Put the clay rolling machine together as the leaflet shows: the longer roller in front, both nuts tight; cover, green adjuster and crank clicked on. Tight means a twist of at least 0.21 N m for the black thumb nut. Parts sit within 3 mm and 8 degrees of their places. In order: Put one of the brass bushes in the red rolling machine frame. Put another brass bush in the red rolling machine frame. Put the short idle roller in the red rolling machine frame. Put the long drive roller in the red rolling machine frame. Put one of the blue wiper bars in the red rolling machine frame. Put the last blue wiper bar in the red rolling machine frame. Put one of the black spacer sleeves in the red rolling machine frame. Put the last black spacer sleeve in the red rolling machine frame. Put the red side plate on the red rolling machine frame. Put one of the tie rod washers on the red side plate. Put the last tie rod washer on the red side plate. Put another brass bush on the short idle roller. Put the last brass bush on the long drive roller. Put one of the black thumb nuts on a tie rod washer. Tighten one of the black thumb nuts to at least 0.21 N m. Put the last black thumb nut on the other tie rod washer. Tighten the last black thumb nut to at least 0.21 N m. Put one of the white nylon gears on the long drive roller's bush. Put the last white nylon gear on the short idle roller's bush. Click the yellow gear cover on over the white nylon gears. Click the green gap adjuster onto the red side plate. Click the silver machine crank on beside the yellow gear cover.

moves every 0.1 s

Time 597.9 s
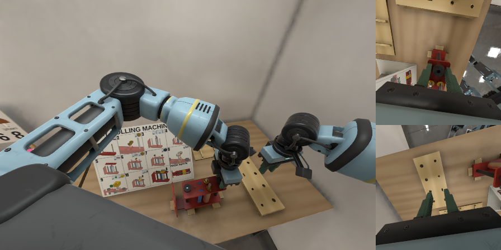C541 R573615312500600500402500479028e624554253 L530619305499600500523501403033e459541324

L500500500501447500500
L500500500501448500500
L500501499500448500500e502497500
L500500500500447500500
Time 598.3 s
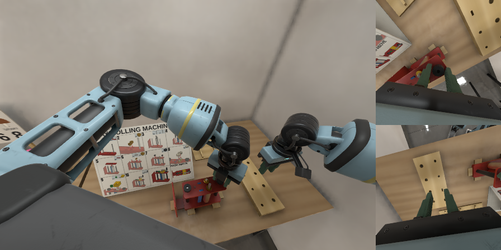C541 R573615312500600500402500479028e624554253 L530619305499600500586501449033e460539323

L500500500500447500500
L500499500501447500500
L500500500501447500500e502494498
L500500500500451500500
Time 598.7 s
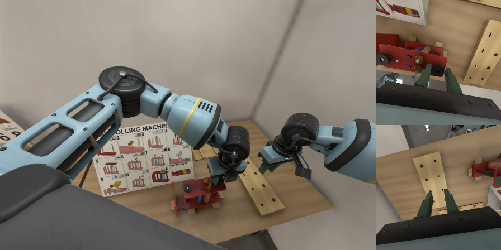C541 R573615312500600500402500479028e624555254 L530619305499600500596501527033e460538323

L500500500500470500500
L500501500500489500500
hold
L500499500500501500483
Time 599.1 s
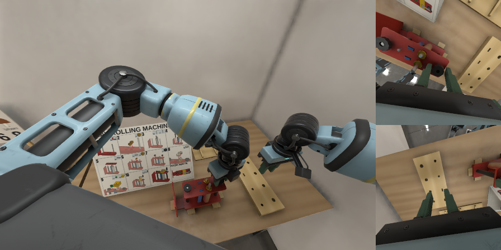C541 R573615312500600500402500479028e624555254 L530619305499600500590501544033e460538323

hold
L500500500500500500500
hold
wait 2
L500500500500504500500
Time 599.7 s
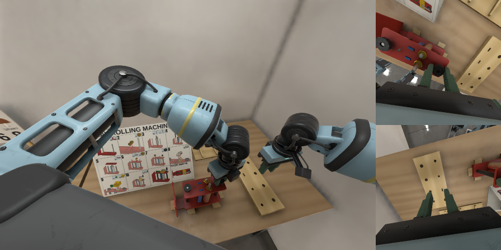C541 R573615312500600500402500479028e624555254 L530619305499600500590501544026e460538323

L500500500500523500500
L500500500500542500500
L500500500500551500500
L500500500499553500500
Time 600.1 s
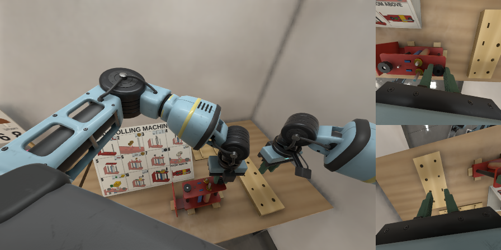C541 R573615312500600500402500479028e624555254 L530619305499600500600501491026e460539323

L500500500499553500500e500501500
L500500500500553500500
L500500500500552500500
L500500500499553500500
